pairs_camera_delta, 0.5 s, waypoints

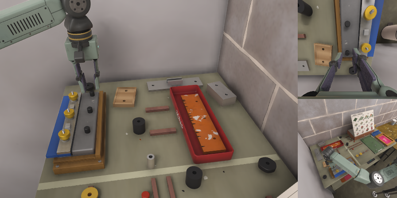R -182 -47 746, 3 81 59, -99 9 -8, 28. Base. Camera 484, -3 -81 -59

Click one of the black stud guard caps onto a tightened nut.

position x=+1 y=+16 z=+13 rotation rx=+0.0 ry=-0.4 rz=-0.3 | base forward=+0 left=+0 turn_left=+0.0
